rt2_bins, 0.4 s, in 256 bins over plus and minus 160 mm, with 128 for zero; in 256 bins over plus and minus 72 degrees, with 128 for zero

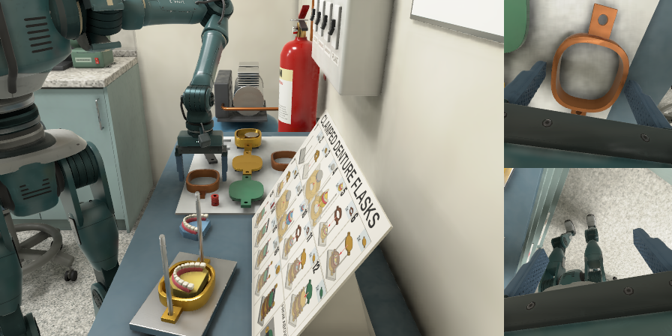R 378 -176 1225, 0 0 -100, 0 -100 0, 110. L 231 363 871, 1 -1 -100, -64 -77 0, 102. Base. Camera 1038 -150 1347, -69 58 -43, 65 76 0

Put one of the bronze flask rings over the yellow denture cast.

0 128 128 128 128 128 128 0 128 128 127 128 128 128 19 128 128 128
